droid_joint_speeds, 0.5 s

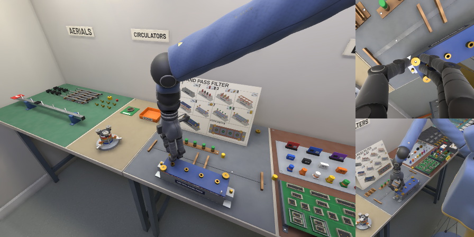R joints 125 -2 -113 112 -56 23 -25, 562 200 94, 1 -1 -100, -66 -75 0, 21, tips 0 -23 177, 15 21 178, -15 21 178. Torso joints 595. Camera 139 27 577, 78 27 -57, 32 -95 0

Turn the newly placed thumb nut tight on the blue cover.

[0.18, -0.08, -0.18, 0.03, 0.30, 0.06, -1.81, 0.86, 0.000, 0.000, 0.000, 0.000, 0.000, 0.000, 0.000, 0.000, 0.000, 0.002]
